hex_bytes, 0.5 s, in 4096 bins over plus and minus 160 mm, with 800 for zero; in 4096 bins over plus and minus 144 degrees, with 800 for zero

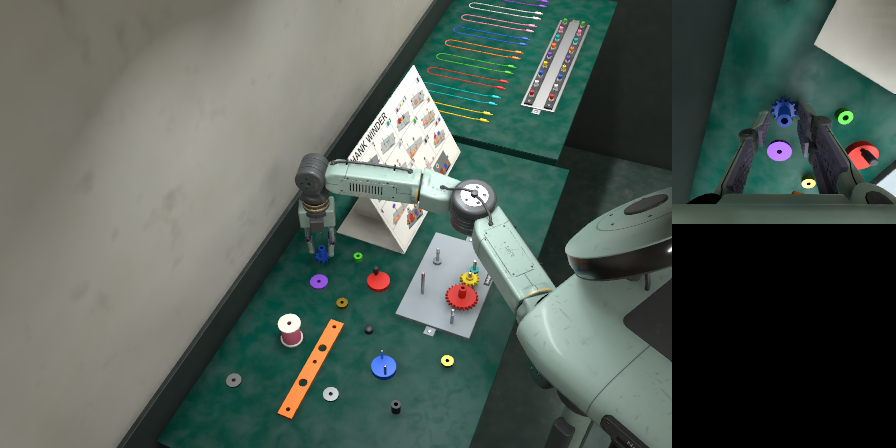R -117 1314 1168, 0 100 0, 100 0 0, 36. Base. Camera 1361, -4 73 69, 100 6 0

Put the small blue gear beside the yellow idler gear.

7FE7FB84B801802804CA5800800800
